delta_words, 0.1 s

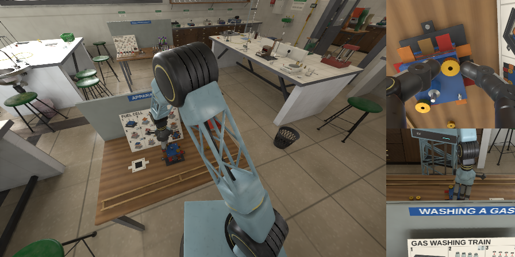R -194 750 549, 0 100 0, -5 0 100, 26, tips 0 -26 175, 30 107 171, 0 23 177, -30 110 168. Camera 1643, 0 73 69, 100 0 0

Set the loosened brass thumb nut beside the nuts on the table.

R right 1 cw 22 open 2t500500500i500510493m500501500r500508494
